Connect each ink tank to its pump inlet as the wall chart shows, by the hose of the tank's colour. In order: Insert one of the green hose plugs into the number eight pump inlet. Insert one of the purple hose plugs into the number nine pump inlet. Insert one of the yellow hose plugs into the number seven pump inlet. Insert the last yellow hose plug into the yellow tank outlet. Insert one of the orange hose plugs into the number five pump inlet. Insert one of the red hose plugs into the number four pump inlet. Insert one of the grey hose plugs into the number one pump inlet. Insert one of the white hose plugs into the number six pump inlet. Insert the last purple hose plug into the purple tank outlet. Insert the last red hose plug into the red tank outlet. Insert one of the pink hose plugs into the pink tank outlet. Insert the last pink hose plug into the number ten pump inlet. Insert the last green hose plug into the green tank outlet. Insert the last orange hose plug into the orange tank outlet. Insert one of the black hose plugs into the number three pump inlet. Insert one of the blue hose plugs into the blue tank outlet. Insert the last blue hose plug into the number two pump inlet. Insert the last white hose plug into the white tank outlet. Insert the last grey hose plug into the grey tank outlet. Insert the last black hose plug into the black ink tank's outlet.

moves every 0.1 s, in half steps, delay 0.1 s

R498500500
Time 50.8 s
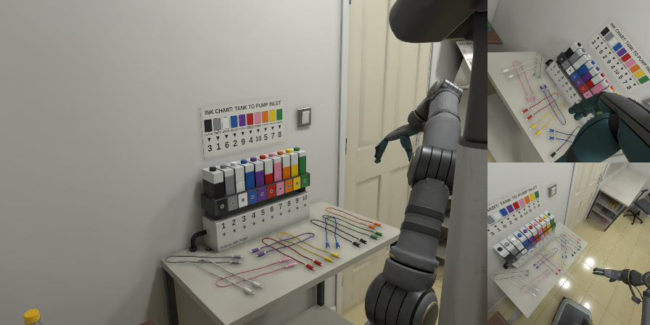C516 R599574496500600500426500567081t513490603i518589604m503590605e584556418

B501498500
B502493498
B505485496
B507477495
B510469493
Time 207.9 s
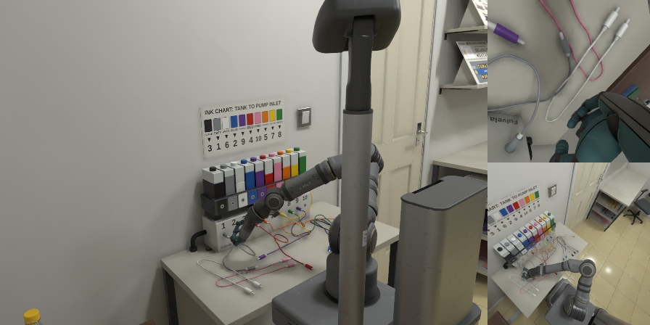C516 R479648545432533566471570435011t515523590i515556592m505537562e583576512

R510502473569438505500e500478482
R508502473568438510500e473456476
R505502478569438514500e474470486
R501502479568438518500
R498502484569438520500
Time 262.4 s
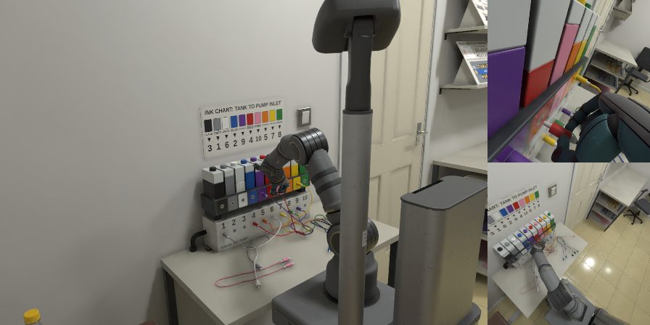C516 R523632594475591534580501560002t516528590i515547592m505537553e537559492

hold
hold
hold
R495500503
R489500507
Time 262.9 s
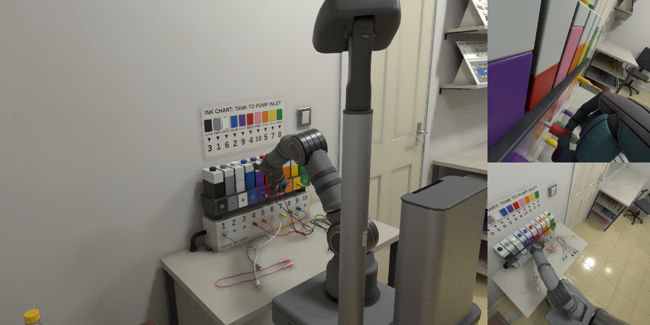C516 R522632595475591533580501560002t516528590i515547592m505537553e537560493

R486500510i505479482
R483500513
R481502513
R477500516
hold
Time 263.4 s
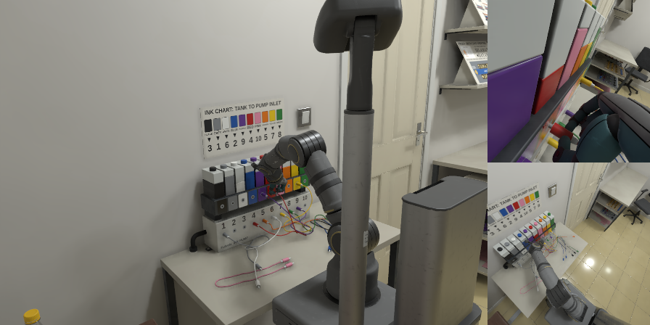C516 R521632597475591533581501559002t514529590i515548592m505537553e536561495

Rt504520487i505479484
R496500499
R504500493
hold
R500498498
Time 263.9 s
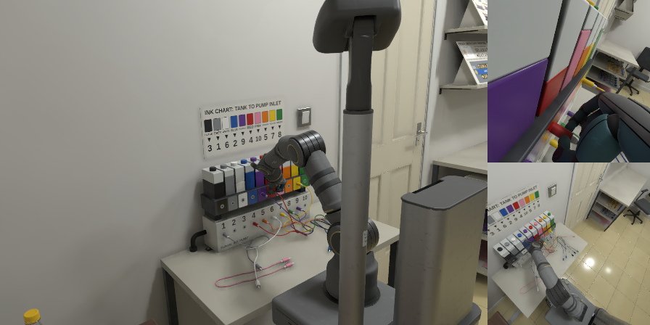C516 R521632597474591533580501560002t516529590i515548592m505537553e536561495

R498498500
hold
hold
Rt500511494i502488493
Rt500501500i500499500
Rt500499500i499501500
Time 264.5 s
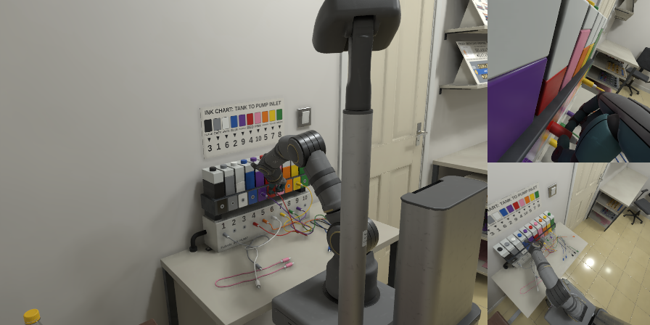C516 R521632597475591533580501560002t516529590i516548593m505537553e536561495

Rt500498500
Rt500498499i499502499
Rt500497500i500502499
Rt499495500i499507499m500499503
Rt499497501i499507499m500500505
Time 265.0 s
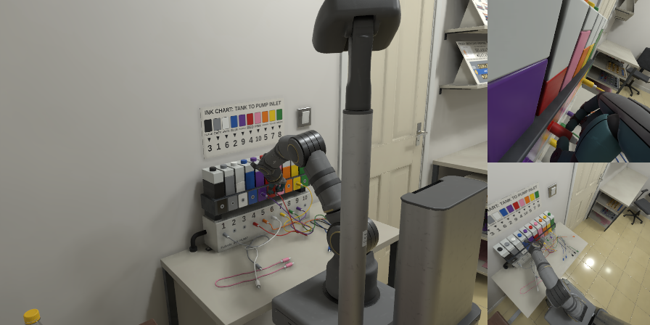C516 R521632597474591533580501560005t516526590i515551593m505537553e536561495

Rt499498500i500504499m500500505
Rm500500505
Ri500499500m500500504
Rm500500503
R505486495m500500502
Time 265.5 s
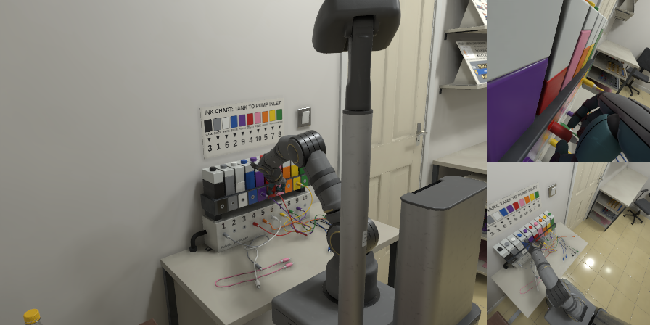C516 R521632597474591533580501560012t515523590i515557591m505537559e536561495

R514464482
R518442456500504500500
R518432423502510501500
R509442395505524503500
R502462374507542504500
